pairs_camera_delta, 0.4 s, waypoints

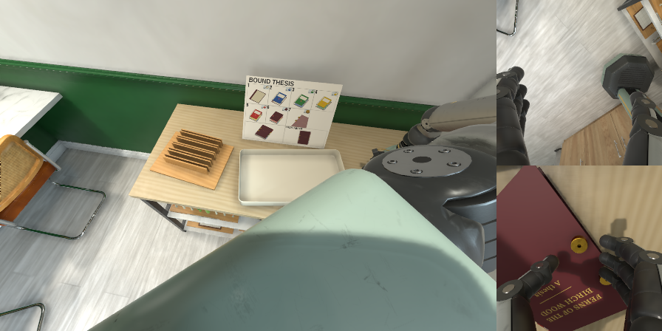R 564 22 806, -1 52 85, 10 -85 52, 51, tips 0 -35 145, 23 33 147, 0 33 147, -23 33 146. L -669 293 312, 0 53 85, 85 -45 27, 126, tips 0 76 145, 23 -74 147, 0 -74 147, -23 -74 147. Base. Head -32 58. Camera 1552, 0 -52 -85

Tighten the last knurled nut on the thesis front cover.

R: position x=-32 y=-1 z=-64 rotation rx=+0.0 ry=-17.6 rz=-28.6 grip=+1 thumb thumb_x=+0 thumb_y=+0 thumb_z=+0 index index_x=+0 index_y=+0 index_z=+0 middle middle_x=+0 middle_y=+0 middle_z=+0 ring ring_x=+0 ring_y=+0 ring_z=+0 | L: position x=+0 y=+0 z=+0 | base forward=+0 left=+0 turn_left=+0.0 | head pan=+0.1 tilt=+0.0
